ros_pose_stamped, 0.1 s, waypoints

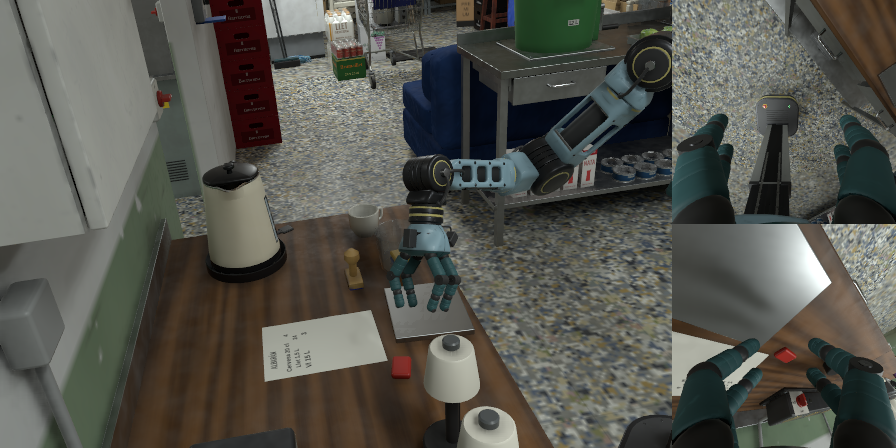R 506 -473 73, 48 19 -85, 5 97 24, 50, tips 19 -33 131, 19 33 131, -19 33 131, -19 -33 131. L 406 -67 321, 0 0 -100, 0 -100 0, 112, tips 19 66 131, 19 -66 131, -19 -66 131, -19 66 131. Camera 1254 -21 690, -68 -57 -46, -60 80 -10
right_pose: {position: {x: 0.5064, y: -0.4725, z: 0.0728}, orientation: {x: 0.054, y: 0.961, z: 0.113, w: 0.245}}
right_gripper: {position: 0.0497}
right_thumb: {thumb_x: 0.0186, thumb_y: -0.0327, thumb_z: 0.1311}
right_index: {index_x: 0.0186, index_y: 0.0331, index_z: 0.1312}
right_middle: {middle_x: -0.0186, middle_y: 0.0334, middle_z: 0.1311}
right_ring: {ring_x: -0.0186, ring_y: -0.0329, ring_z: 0.1311}
left_pose: {position: {x: 0.4062, y: -0.0672, z: 0.3214}, orientation: {x: -1.000, y: 0.000, z: 0.001, w: 0.001}}
left_gripper: {position: 0.1117}
left_thumb: {thumb_x: 0.0186, thumb_y: 0.0661, thumb_z: 0.1310}
left_index: {index_x: 0.0186, index_y: -0.0661, index_z: 0.1310}
left_middle: {middle_x: -0.0186, middle_y: -0.0661, middle_z: 0.1310}
left_ring: {ring_x: -0.0186, ring_y: 0.0662, ring_z: 0.1310}

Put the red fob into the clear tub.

right_pose: {position: {x: 0.5615, y: -0.4625, z: 0.0734}, orientation: {x: -0.121, y: 0.958, z: 0.085, w: 0.247}}
right_gripper: {position: 0.0491}
right_thumb: {thumb_x: 0.0186, thumb_y: -0.0325, thumb_z: 0.1311}
right_index: {index_x: 0.0186, index_y: 0.0326, index_z: 0.1311}
right_middle: {middle_x: -0.0186, middle_y: 0.0337, middle_z: 0.1312}
right_ring: {ring_x: -0.0186, ring_y: -0.0324, ring_z: 0.1310}
left_pose: {position: {x: 0.4060, y: -0.0672, z: 0.3212}, orientation: {x: -1.000, y: 0.000, z: 0.001, w: 0.001}}
